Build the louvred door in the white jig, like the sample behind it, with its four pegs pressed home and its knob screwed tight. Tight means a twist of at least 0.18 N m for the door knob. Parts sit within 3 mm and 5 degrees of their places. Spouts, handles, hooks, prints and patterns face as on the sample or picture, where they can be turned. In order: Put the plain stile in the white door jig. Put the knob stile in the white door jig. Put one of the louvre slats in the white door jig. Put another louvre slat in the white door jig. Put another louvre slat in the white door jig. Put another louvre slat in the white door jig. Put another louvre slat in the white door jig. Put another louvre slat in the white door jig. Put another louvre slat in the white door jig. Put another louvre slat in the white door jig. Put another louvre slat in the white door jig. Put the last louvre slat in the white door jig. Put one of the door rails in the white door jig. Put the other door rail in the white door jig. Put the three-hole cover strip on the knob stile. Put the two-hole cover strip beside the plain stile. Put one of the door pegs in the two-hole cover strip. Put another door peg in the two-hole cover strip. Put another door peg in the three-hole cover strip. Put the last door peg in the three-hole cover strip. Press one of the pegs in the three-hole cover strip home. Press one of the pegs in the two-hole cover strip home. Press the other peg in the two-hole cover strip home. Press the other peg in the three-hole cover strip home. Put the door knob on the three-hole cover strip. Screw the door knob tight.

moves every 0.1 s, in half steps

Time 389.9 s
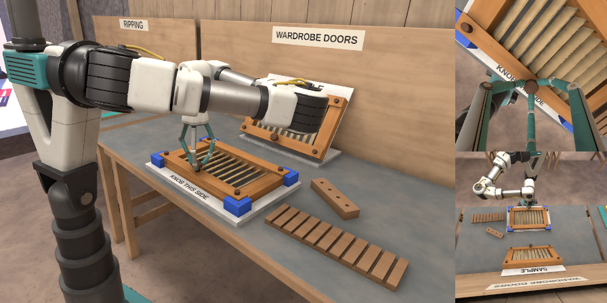C525 R469618470500600500577500436028t500480699i518510699m483510699e533552409

R498496498500648500500e500508490
R498496498500650500500
R498496498500650500500
R498496498500648500500
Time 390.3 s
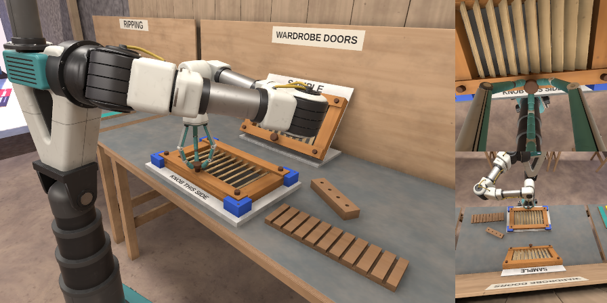C525 R469618470500600500504500400028t500480699i518510699m483510699e533554409

R498496498500648500500m509495497
R498496498500648500500
R496496499498648500500e499508494
R496496499498648500500t500509497i489495497m510494496
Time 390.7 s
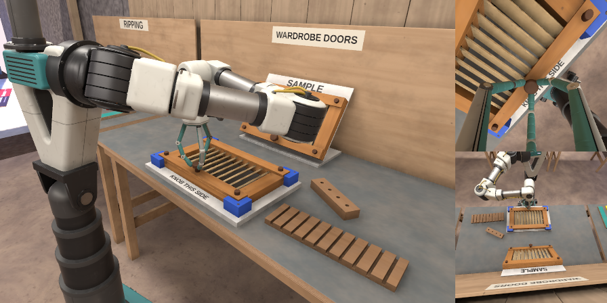C525 R469618470500600501430500429028t500480699i518510699m483510699e532556409

R496496499498648500500t500508498i490496498m509494497
R498496498500648500500
R498496498500648500500i490495497
R498498498500648498500
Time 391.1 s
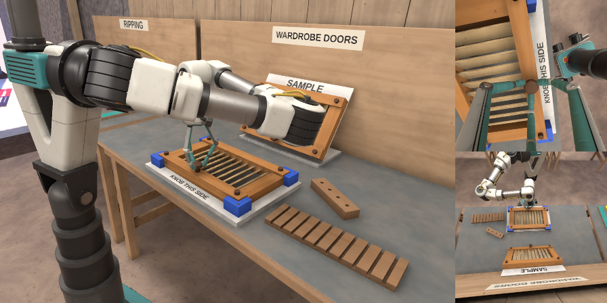C525 R469618470500600500400500504028t500480699i518510699m482510700e532558408

R496498499500642500500e498512492
R496498499500602500500
R496496499500558500500
hold
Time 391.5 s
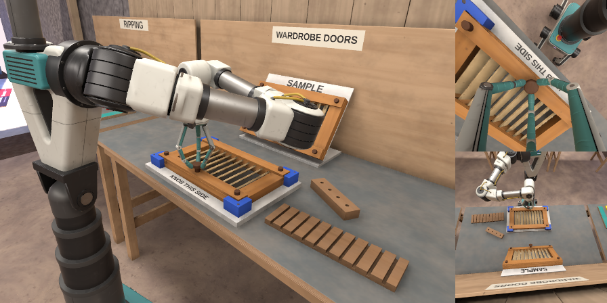C525 R469618470500600500416500555028t500480699i518510699m482511700e531560409

hold
hold
hold
R496498499500496500500t500504499i495498498m505497498
R498498498500492500500t500499500i500500501m501500500
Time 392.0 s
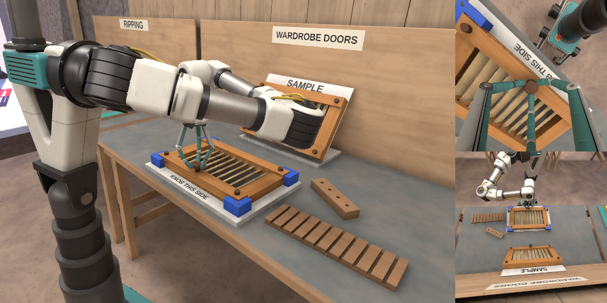C525 R469618470500600500417500556028t500480699i518510699m482511700e531560409

R498496498500484500500i501500500m499500500
R498496500500474500500t500499500i502501500m499501500
R496498501500450500500t500498500m499501500
R496498501500426500500t500497500i503502500m498502500
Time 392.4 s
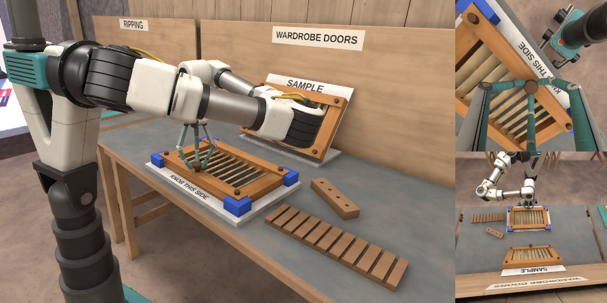C525 R469618470500600500408500539033t500477699i520511700m480512700e531560409

R498498500500396500500t500496500i503502500m497502500
R498498498500374498500
R498498498500360498500
R498498498500354500500e507480492
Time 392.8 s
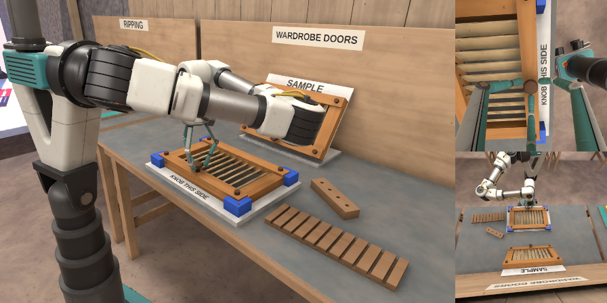C525 R469618470500600500404500472040t500474700i523512700m477514700e532558409

R498498500500352500500
R498498500500352500500i500501500
R498498498500352500500
R496498499500352500500
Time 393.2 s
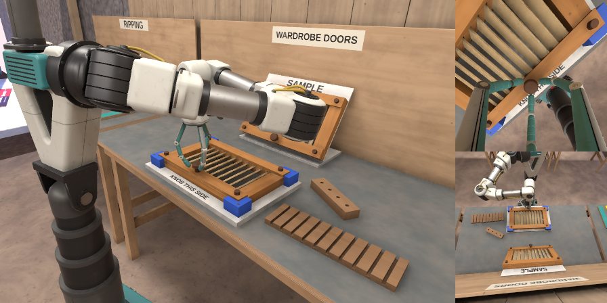C525 R469618470500600500456500410040t500474700i522513700m477514700e532556409

R496498499500352500500e506482491
R496498501502352500500
R498498500502352500500
R498498500500352500500
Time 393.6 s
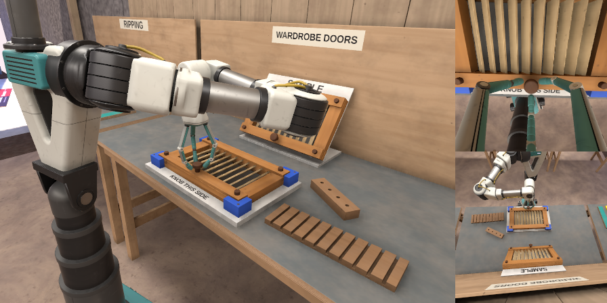C525 R469618470500600500536500407040t500474700i522513700m477514700e533553409

R498498498500352500500
R498498500500352500500
R498496500500352500500e506482491
R498496498500352500500
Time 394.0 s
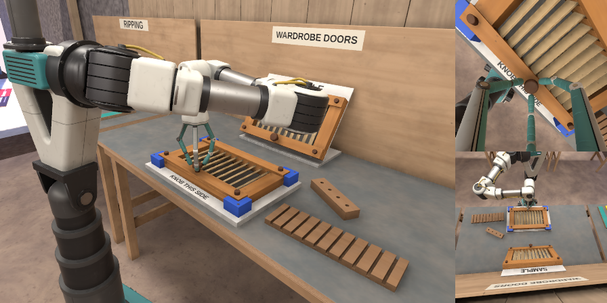C525 R469618470500600500593500464040t500474700i522513700m477514700e533551409

R498498498500352500500
R496498501500352500500
R496498499500350500500
R496498501500350500500
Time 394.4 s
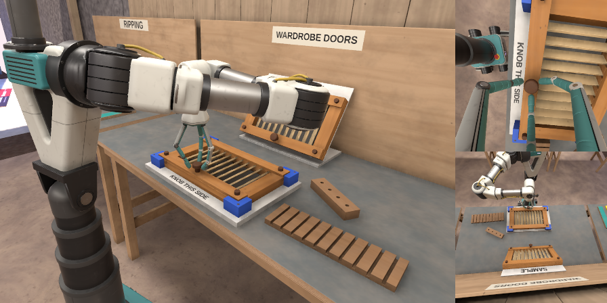C525 R469618470500600500590500544040t500474700i522513700m477514700e533549410

R498498500500352500500e503484493
R498498500500352500500
R498498498500352500500
R496498499500352500500
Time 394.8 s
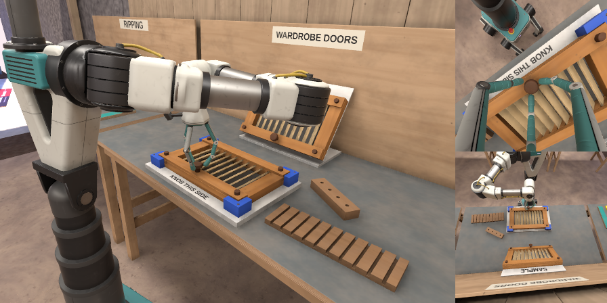C525 R469618470500600500538500593040t500474700i522513700m477514700e534547410

R498498500500352500500
R498498500500360500500
R498498500500398500500
R498498498500442500500
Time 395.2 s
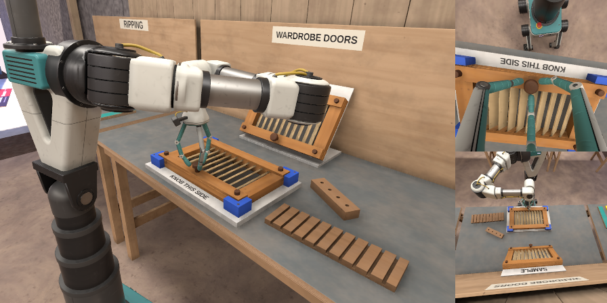C525 R469618470500600500463500593040t500474700i522513700m477514700e534546410

hold
hold
hold
hold
R496498501500504500500t500505500i496497500m505497500
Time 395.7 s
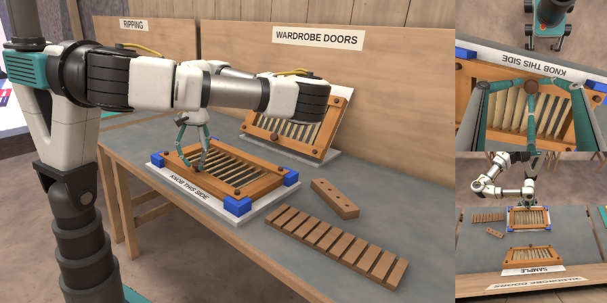C525 R469618470500600500454500589040t500474700i522513700m477514700e534546410

R496498501500508500500
R496498501500516500500t500505500i496497500m505497500
R498498498500526498500t500505500i495497500m505497500
R498498498500550498500t500501500i498499500m503498499e503496493
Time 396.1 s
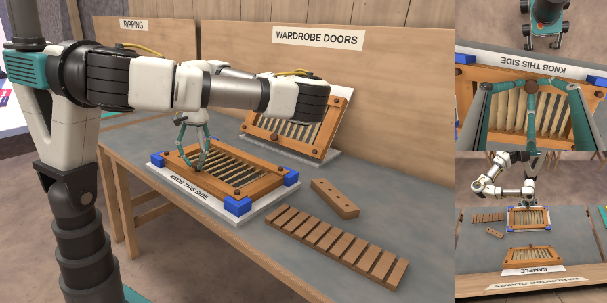C525 R469618470500600500463500593030t500479700i519510700m482511701e534547410

R496498499500574500500t500505498i493496497m508495497
R496498501500604500500t500507497i489495496m511492495
R498498500500626500500m510492496
R498498498500640500500i490497497
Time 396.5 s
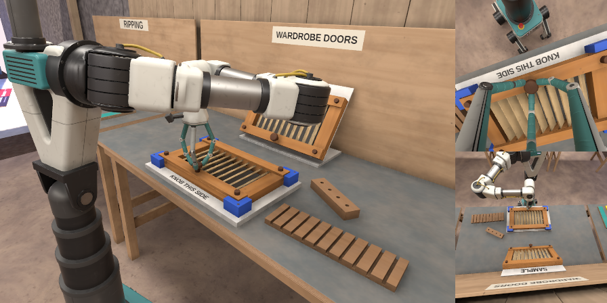C525 R469618470500600500519500598028t500480699i518509699m483511700e534547410

R498498498500646500500
R498498498500648500500i489497497e500506490
R498498498500648500500
R498498498500648498500
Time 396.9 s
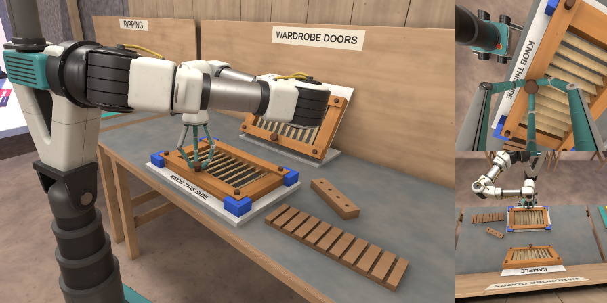C525 R469618470499600500585500553028t500480699i518509699m483511700e534549409

R498498498500648500500
R498496498500648500500
R498496498500648500500t500508498i487497496m510491496
R496498499500650500500t500507499i489498497m509492497e499508494
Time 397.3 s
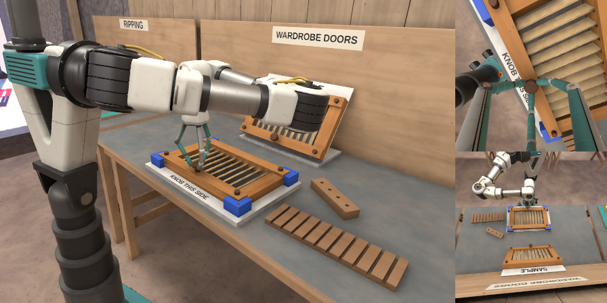C525 R469618470500600500599501483028t500480699i518509699m483511699e533551409

R496498499500650500500t500508498i487498496m510491496
R496498499500650500500t500509498i486497496m512490496
R496498499500648500500t500506498i489498497m509492497
R496498499498648500500t500507498i488497497m510492496
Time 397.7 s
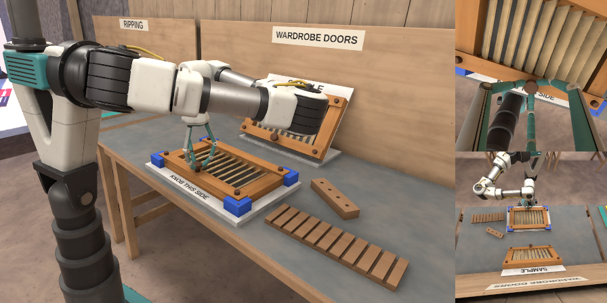C525 R469618470500600501545501411028t500480699i517510699m482510700e533553409

R496498499500648500500t500508498i487496496m511491496
R496498499500648500500t500509497i486496495m513490495e497510495
R496498499500648500500t500510497i485495495m514490495
R496498499500648500500
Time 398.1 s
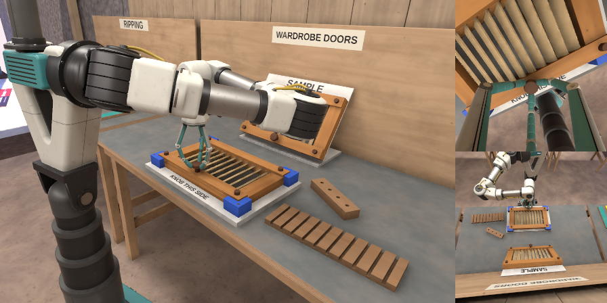C525 R469618470500600501464501407027t500480699i517509699m482510700e533555409

R496498499500648500500
R496498501500648500500
R496498501500648500500e499510494
R496498501498650500500
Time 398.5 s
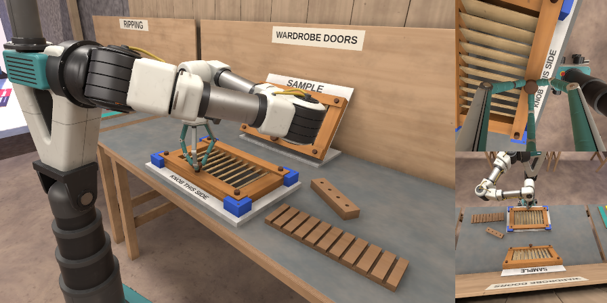C525 R469618470500600500407500463027t500480699i517509699m482510700e532557409

R496496501500650500500
R496498501500650500500t500506498i489498497m510492496
R496498501500640500500
R498498500500602500500
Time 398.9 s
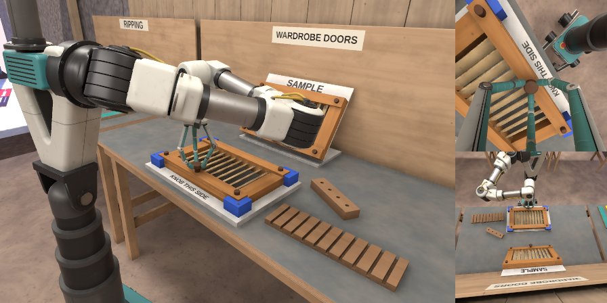C525 R469618470500600500406500533028t500480699i517510699m482510700e531560409

R498496500500558500500
hold
hold
Rt500508498i487497496m512492495
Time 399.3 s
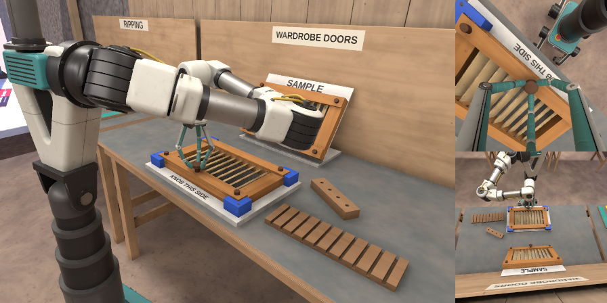C525 R469618470500600500417500556027t500480699i517510699m482510699e531561409

Rt500507498i489497497m511493496
R498498500500498500500t500503499i494499498m506496498
R498498500500496500500t500499500i500500501m500500501
R498498500500488500500i501500500m499500500
R496498501500480500500t500498500i501501500m498501500
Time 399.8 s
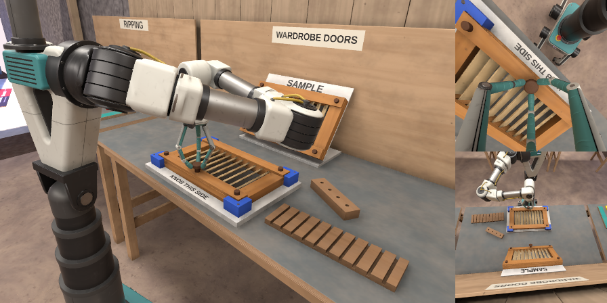C525 R469618470500600500416500554030t500479699i519510700m481511700e531561409

R496498499500462500500t500498500i501501499
R496498499500438500500t500497500i502501500m497501500e505486493
R498498498500410500500i502501500m498501500
R498498500500384498500t500498500i503502500m498502500
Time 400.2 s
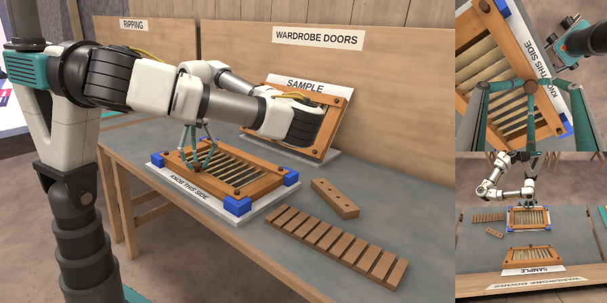C525 R469618470500600500402500519036t500475699i521512699m478512700e531559409

R498498500500366498500
R498498500500358500500
R498496498500354500500t500499500
R498498498500352500500t500499501e506480491
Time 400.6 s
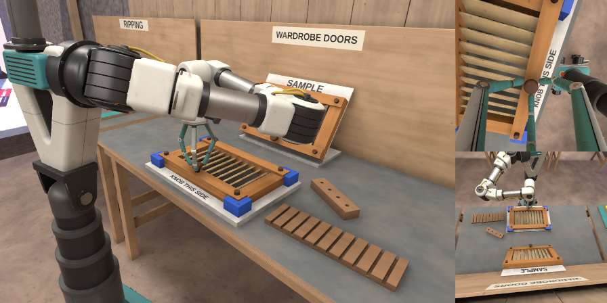C525 R469618470500600500417500444040t500474699i523513699m477513700e532557409

R498498498502352500500
R498498500500352500500
R498498498500352500500
R496498499500352500500
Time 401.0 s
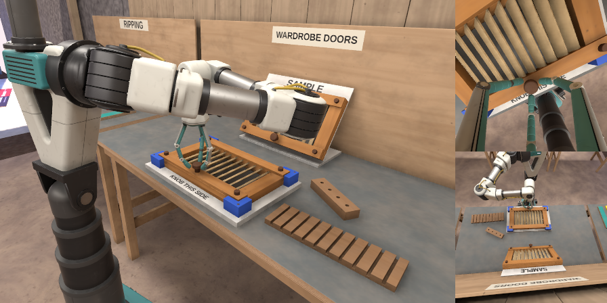C525 R469618470500600500485500401040t500474700i523513699m477513700e532555409

R496498499500352500500
R496496501500352500500e505484495
R498496500500350500500
R498498500500350500500
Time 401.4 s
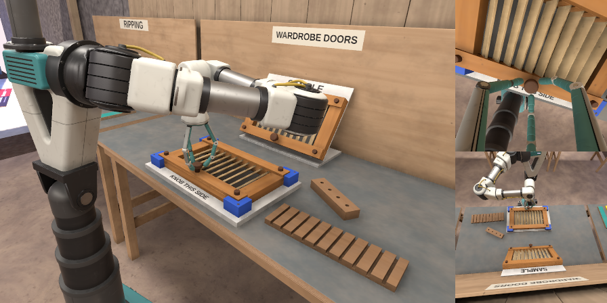C525 R469618470500600500563500422040t500474700i523513699m477513700e533553410

R498498500502352500500
R498498498502352500500e502484491
R498498498500352500500
R498498498500352500500
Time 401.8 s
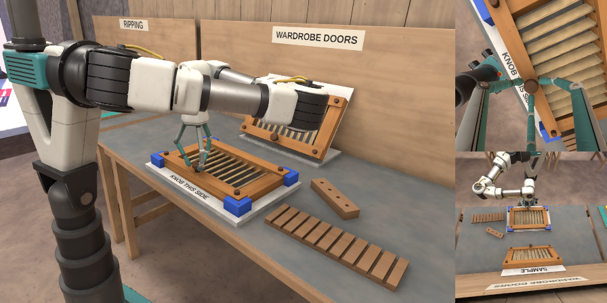C525 R469618470500600500600500494040t500474700i523513699m477513700e533550409

R496498501500352500500
R496498501500352500500
R496498499500352500500e503484495
R498498500500352500500
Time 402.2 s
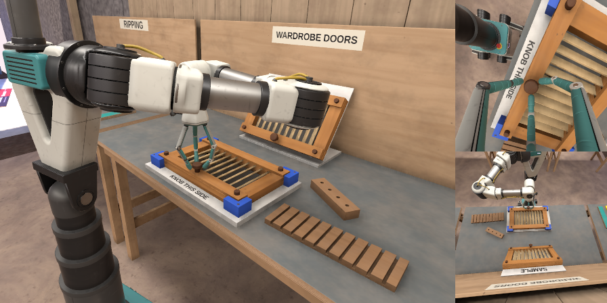C525 R469618470500600500572500569040t500474700i523513699m477513700e534549410

R498498498500352500500
R498498498500352500500
R498498500500350500500
R498498500500350500500
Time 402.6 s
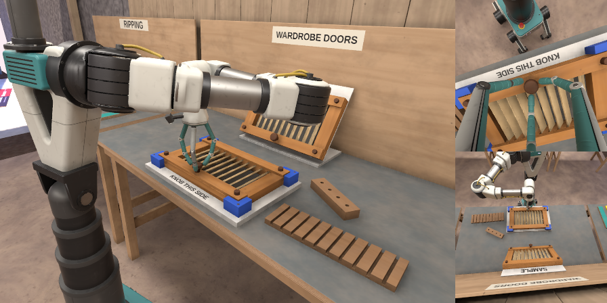C525 R469618470500600500508500600040t500474700i523513699m477513700e534547410

R498498500500376498500
R496498499500420498500
hold
hold
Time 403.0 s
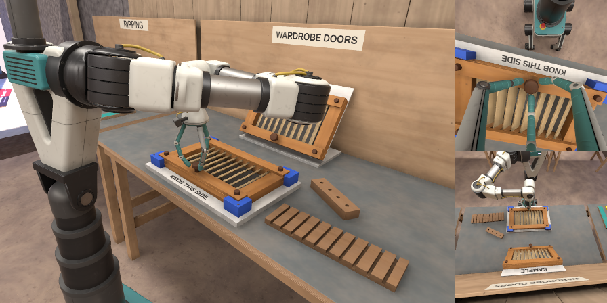C525 R469618470500600500455500589040t500474700i523513699m477513700e534546410

R498498500
hold
hold
R498498500500504500500t500504500i498499501m503498500
R498498498500508500500t500506500i493496501m505497500e502494489
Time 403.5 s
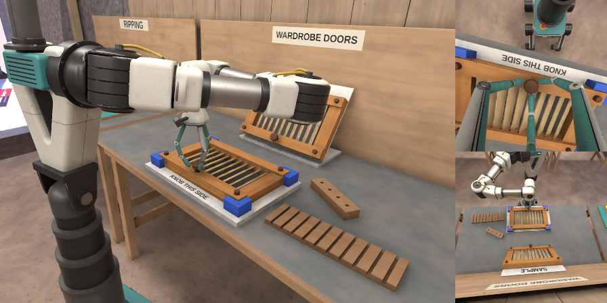C525 R469618470500600500454500589037t500476700i522513700m479513700e534546410

R498498498500516500500t500506500i496498500m505497500e502494489
R498498498500528500500t500506500i495497500m505497500
R496498501500550500500t500503499i496497499m503498499
R496498501500576500500t500506498i490494497m508495497
